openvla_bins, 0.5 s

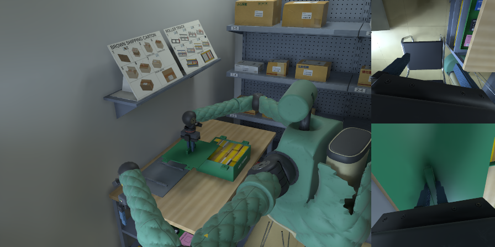R 34 155 1827, 5 89 45, 85 20 -49, 15. L -207 378 1252, 6 90 44, 69 -35 63, 110. Base. Camera 1103, -5 -90 -44

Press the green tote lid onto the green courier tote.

220 119 143 128 128 128 16 128 128 128 128 128 128 255 128 128 128
